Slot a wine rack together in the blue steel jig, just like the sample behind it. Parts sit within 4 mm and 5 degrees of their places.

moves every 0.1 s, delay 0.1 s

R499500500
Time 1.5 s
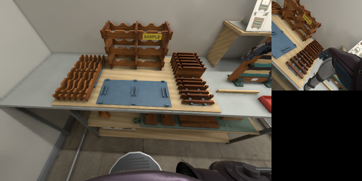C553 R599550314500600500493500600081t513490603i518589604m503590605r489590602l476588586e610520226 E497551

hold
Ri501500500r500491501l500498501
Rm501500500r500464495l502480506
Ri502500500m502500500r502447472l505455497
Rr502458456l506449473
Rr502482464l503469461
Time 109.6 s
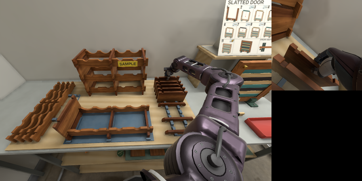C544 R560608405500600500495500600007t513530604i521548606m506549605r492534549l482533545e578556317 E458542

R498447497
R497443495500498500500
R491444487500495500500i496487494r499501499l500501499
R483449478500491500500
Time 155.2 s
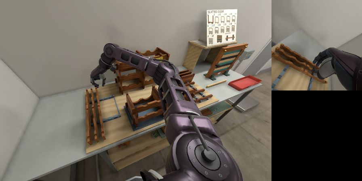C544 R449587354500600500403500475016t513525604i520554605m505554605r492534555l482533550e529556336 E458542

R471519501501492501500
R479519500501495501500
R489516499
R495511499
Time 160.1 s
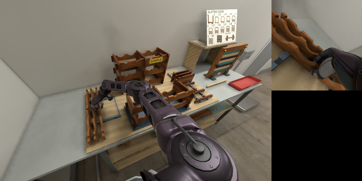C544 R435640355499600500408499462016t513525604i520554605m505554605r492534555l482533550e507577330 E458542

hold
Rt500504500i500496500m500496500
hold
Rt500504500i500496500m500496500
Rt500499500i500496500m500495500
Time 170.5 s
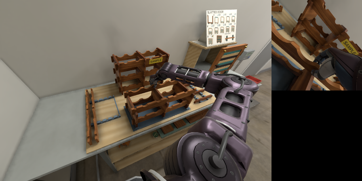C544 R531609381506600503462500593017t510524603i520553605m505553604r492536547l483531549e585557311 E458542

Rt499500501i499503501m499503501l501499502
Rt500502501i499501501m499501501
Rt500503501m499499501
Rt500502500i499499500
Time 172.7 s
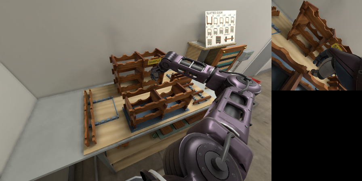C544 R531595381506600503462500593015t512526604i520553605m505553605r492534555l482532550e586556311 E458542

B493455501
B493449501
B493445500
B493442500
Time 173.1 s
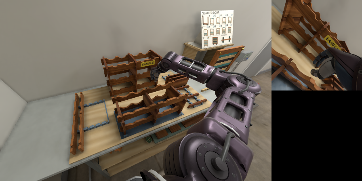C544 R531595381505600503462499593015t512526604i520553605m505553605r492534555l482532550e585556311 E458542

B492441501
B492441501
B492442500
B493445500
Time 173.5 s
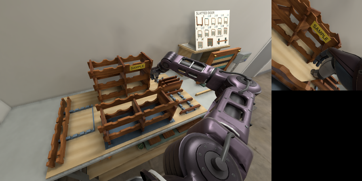C544 R531595381505600503462499593015t512526604i520553605m505553605r492534555l482532550e585556310 E458542

B493449500
B494452501
B495458500
B495465500
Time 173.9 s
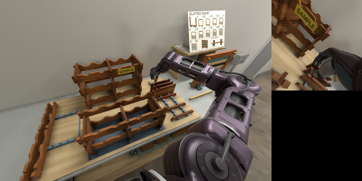C544 R530595381505600503462499593015t512526604i520553605m505553605r492534555l482532550e585556310 E458542

B496473500
B497482500
B499490500
hold
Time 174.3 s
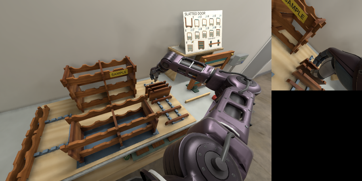C544 R530595380505600503462499593015t512526604i520553605m505553605r492534555l482532550e584556310 E458542

hold
hold
hold
hold
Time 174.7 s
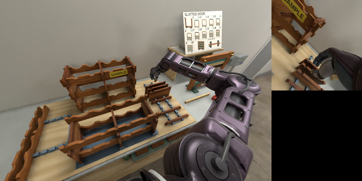C544 R530595381505600503462499593015t512526604i520553605m505553605r492534555l482532550e585556310 E458542

R502502510
R504505521
R508512534
R512517541
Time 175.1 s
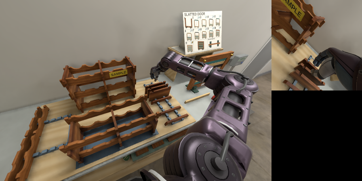C544 R531596385505600503462499593015t512526604i520553605m505553605r492534555l482532550e583556312 E458542

R515522542
R516526539
R515528531501500501500
R513529523500500502500
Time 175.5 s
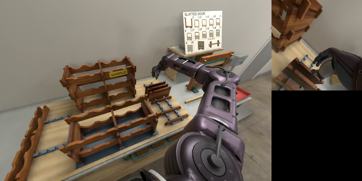C544 R537605401505600502462500593015t512526604i520553605m505553605r492534555l482532550e575555320 E458542

R510526514499500503500
R507522508499500503500
R504517504
R501512501500500501500
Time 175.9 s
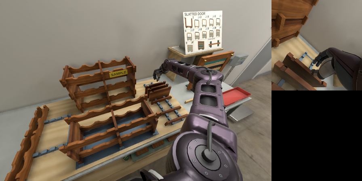C544 R541616409501600500462500592015t512526604i520553605m505553605r492534555l482532550e568558324 E458542

R500506499
R499502498
hold
hold
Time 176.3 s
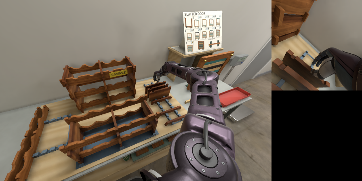C544 R542619409500600500462500592015t512526604i520553605m505553605r492534555l482532550e566559325 E458542

hold
R500506498500501501500
R500513497
R500517497
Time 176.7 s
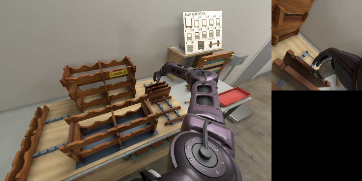C544 R542621409499600500463500593015t512526604i520553605m505553605r492534555l482532550e566560325 E458542

R500515498
R500514499
R499512499
R499507498
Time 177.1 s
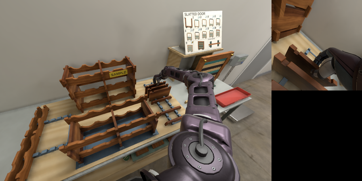C544 R542628409499600500462500593015t512526604i520553605m505553605r492534555l482532550e565562326 E458542

R499502498
hold
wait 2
Rt500504500i500496500m500496500
hold
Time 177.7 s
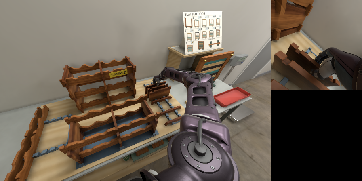C544 R542629409499600500463500593015t512526604i520553605m505553605r492534555l482532550e564563326 E458542

Rt500504500i500496500m500496500
Rt500499500i500496500m500501500
Rt501505498i500498499m500498499l500500499
Rt502514495i499495498m500494497r500500498l501500498
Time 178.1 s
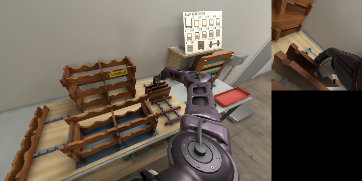C544 R542629409499600500463500593011t512527605i520549605m505551605r492534555l482532550e564563326 E458542

Rt503523491i498491496m499490495
Ri498490496m499490495r500500498l501500498
Rr500500498l501500498
Ri499489496r500500498
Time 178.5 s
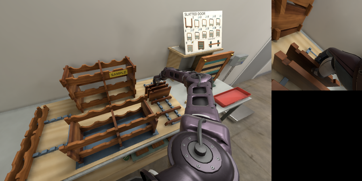C544 R542629409499600500463500593007t513530604i519550605m505550604r492534553l483532548e564563326 E458542

Rr500500498l500500498
Rr500500498l500500498
hold
Rr500500498l500501498
hold
Rr500500498
R499498498
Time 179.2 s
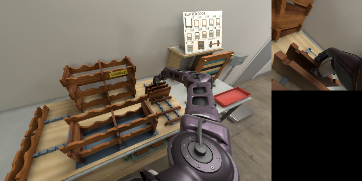C544 R542629409499600500463500593007t513530604i521549605m505550604r492534549l482533544e564563326 E458542

hold
Rr499501499l500501499
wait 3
Rt502521491r500501499l500501500
hold
hold
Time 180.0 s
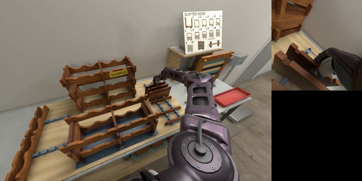C544 R542629409499600500463500593007t513530604i521549605m505550604r491535547l482535543e564563326 E458542

R499489498
R499479498
R499465498
R499455497
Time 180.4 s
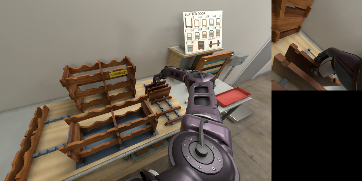C544 R542625409499600500463500593007t512530604i521549605m505550604r491536547l482535543e566562325 E458542

R495447495
R491445490
R481449482500497500500
R472455473500495500500
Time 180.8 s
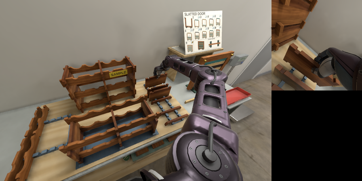C544 R540606407499600500463499593007t512530604i521549605m505550604r491536547l482535543e571556322 E458542

R465463467499492500500
R461470464499489500500
R458475462499484500500
R458478461500481500500
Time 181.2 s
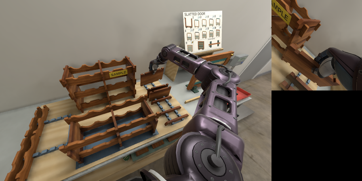C544 R528590395500600500453499588007t512530604i521549605m505550604r491536547l482535543e575554319 E458542

R457482461500480500500
R456484460499479500500i497489495r500501500
R455486459499479500500
R454488458499479500500
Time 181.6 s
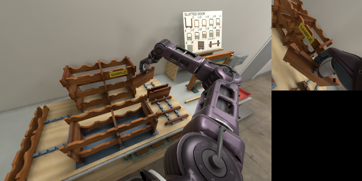C544 R511583380500600501432499573007t512530604i520549605m505550604r491536547l482535543e575553319 E458542

R454490458499479500500
R454491458499478500500
R454493458499479500500
R454494458499479501500e481486510
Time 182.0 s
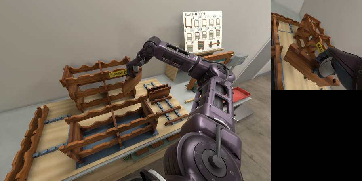C544 R494578364500600501414500551007t512530604i519549605m505550604r491536547l482535543e571552322 E458542

R455495459499479501500e478482511
R456494459500479500500
R456497458500480500500
R456497459499480500500
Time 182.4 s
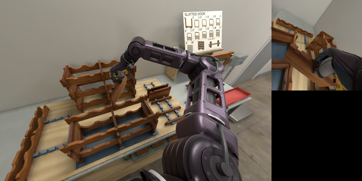C544 R476576347500600500403500523007t512530604i519549605m505550604r491536547l482535543e561546327 E458542

R456498458499480500500
R456499458500480500500e460492511
R456500459500480501500e458493509
R456500459500480501500e455494507
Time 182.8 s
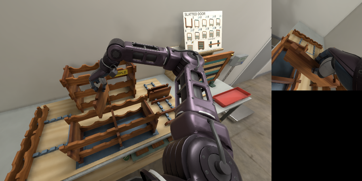C544 R458576330501600500400501495007t512530604i519549605m505550604r491536547l482535543e546543333 E458542

R456501459499482501500e452494504
R458502460500485500500
R461503462500489500500
R465504465500492501500
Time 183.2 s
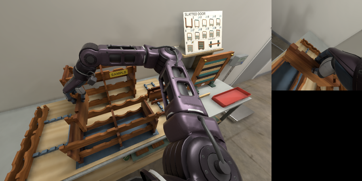C544 R441576314500600500405500470007t512530604i519549605m505550604r491536547l482535543e527540334 E458542

R471504471500495501500
R477504477
R484503483
R489503488
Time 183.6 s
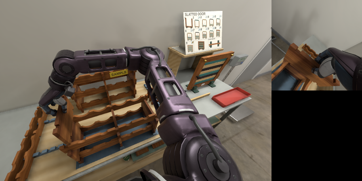C544 R428578302500600500407500462007t512530604i519549605m505550604r491536547l482535543e512540333 E458542

R494502494
R497501497
hold
hold
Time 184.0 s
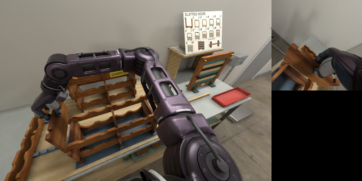C544 R425579300500600500407500463007t512530604i519549605m505550604r491536547l482535543e509541332 E458542

R500499498500499500500
hold
Rl501499503
hold
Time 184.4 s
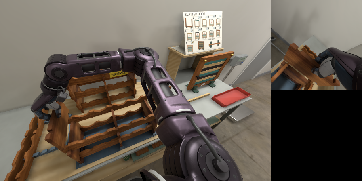C544 R425579299500600500408500462007t512530604i519549605m505550604r491536547l482535543e508541332 E458542

Rl501499502
Rl501498502
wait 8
R501500498
hold
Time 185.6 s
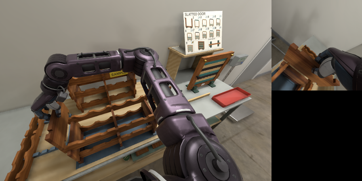C544 R425579300500600500408500462007t512530604i519549605m505550604r491536547l483532547e508541332 E458542

hold
hold
R500506498500502500500
R500513497500503500500e501503501
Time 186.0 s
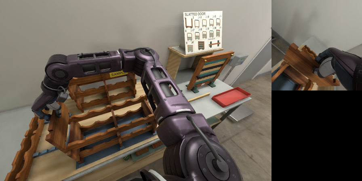C544 R425580299500600500407500462007t512530604i519549605m505550604r491536547l483532547e509541332 E458542

R500515497e501503501
R500511498
R500509498
R501509498
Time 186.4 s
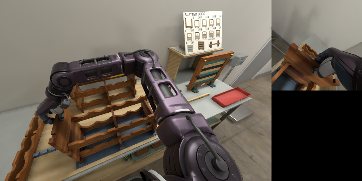C544 R425586299500600500407500464007t512530604i519549605m505550604r491536547l483532547e509543332 E458542

R500509498
R500508499
R500505499
hold
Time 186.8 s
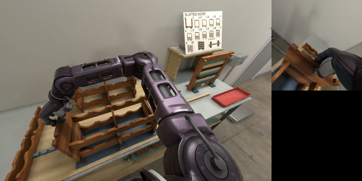C544 R425589299500600500407500464007t512530604i519549605m505550604r491536547l483532547e509545333 E458542

hold
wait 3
Rt498491500i500505500m501505500l500498502
Rt498491499m501505499
Rt498490499i499505500m501505499
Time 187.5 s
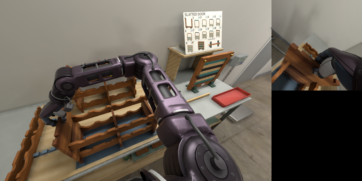C544 R426590299500600500407500464011t511527604i519551604m505551604r491536547l483531548e509545333 E458542

Rt499495500i500505500m500506500l501499502
Rt500500501i500503500m499503501
Rt500503501i500501500m498500501l501499502
Ri499499501m498499501l501499501
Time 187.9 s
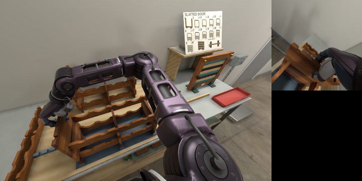C544 R426590299500600500407500464023t510521604i519556604m505557604r491537547l483530550e509545333 E458542

Rm499499501
hold
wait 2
R500492499t503501500i502499500m502499500r500497508l499504499
R501485500t503509498i501495499m501496498r500497507
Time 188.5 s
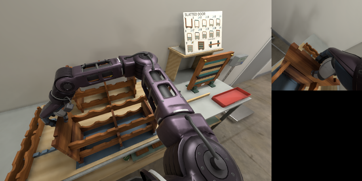C544 R426590299500600500407500464020t510524604i518555605m504556605r491537547l483529551e509545333 E458542

R508481509t502503499i501498499m501498499r500498506
R518482520t501510497i500495498m500495498r500500501l500501499
R529485532500502500500t500499501i501500500m500500501r500500501l500501500
R536491538500505499500t500502500i500498500m500498500r500501499l500500499e543500505
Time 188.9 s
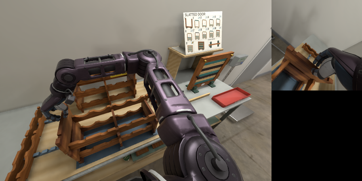C544 R429583304500600500407500464011t513530603i519552604m505554604r492533554l482533550e514543334 E458542

R539496541500508499500t500501500i500498500m500499500r500501498l500500498e547501503
R539498541501511499500t500495502i500502501m500501501r500500501l500500501e547501500
R539499540501515500500t500494502
R540500539500518500500r500500502
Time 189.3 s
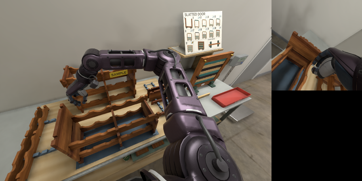C544 R444581320500600500403500474008t513530603i520550604m505552604r492534553l482533549e531544335 E458542

R541503539500519500500r500500501
R542505539500520499500
R542506538500520499500
R542506537500520499500
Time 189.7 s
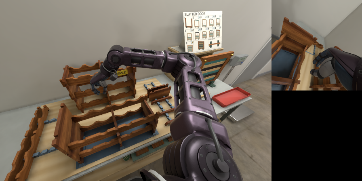C544 R460582337500600500400500500016t513525605i520553605m505553605r492534556l482533550e549546332 E458542

R542507537501520500500
R542509536501519500500
R543511536501520499500
R543512535500520499500
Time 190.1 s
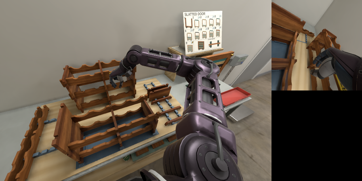C544 R478585353499600500404499528016t513525605i520553605m505553605r492534556l482533550e563550327 E458542

R543513534500520500500
R543514534501520500500
R544515533501520500500
R543517532500520499500
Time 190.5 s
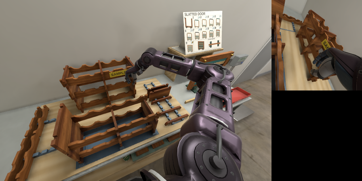C544 R496591368499600500416500554016t513525605i520553605m505553605r492534556l482533550e572553321 E458542

R544519532500520499500
R544520531501520499500
R544521529501520500500
R543522528501519500500
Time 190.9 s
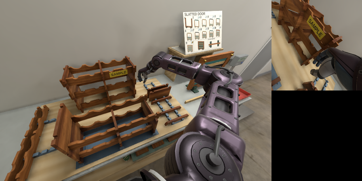C544 R514598381500600500434500575016t513525605i520553605m505553605r492534556l482533550e577555318 E458542

R542523526500517500500
R542525525500515499500
R538524521501511499500
R534523518501508500500
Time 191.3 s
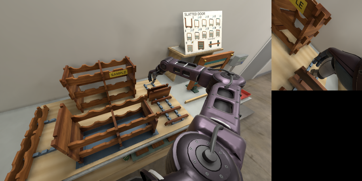C544 R531608392500600499455500589016t513525605i520553605m505553605r492534556l482533550e579556316 E458542

R527520514501505500500
R521517511
R514513507
R508509504
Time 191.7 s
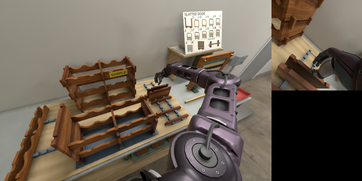C544 R543617399500600500462500592016t513525605i520553605m505553605r492534556l482533550e577557317 E458542

R504505501
R501503499
hold
hold
